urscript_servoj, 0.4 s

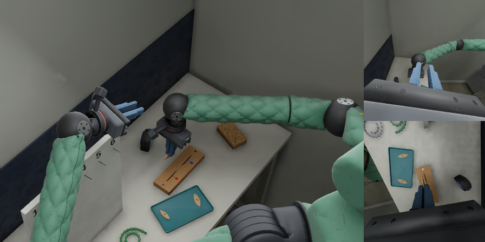R joints 67 -5 -87 77 70 -86 -51, 665 349 181, -6 7 -100, 74 67 0, 3. L joints -24 61 41 127 119 -57 138, 564 469 527, 54 -78 -32, -82 -57 0, 18. Torso joints 855. Camera -518 554 1786, 63 -12 -77, -13 -99 5
servoj([1.1660, -0.0812, -1.5218, 1.3523, 1.2264, -1.4932, -0.8824]) # right
rq_move(249) # right
servoj([-0.4260, 1.0724, 0.7086, 2.2131, 2.0771, -0.9976, 2.4172]) # left
rq_move(213) # left
set_torso([0.855])

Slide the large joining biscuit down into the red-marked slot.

servoj([1.1139, -0.1048, -1.6166, 1.2408, 1.1521, -1.4145, -0.9628]) # right
rq_move(255) # right
servoj([-0.4265, 1.0710, 0.7074, 2.2128, 2.0767, -0.9974, 2.4153]) # left
set_torso([0.856])
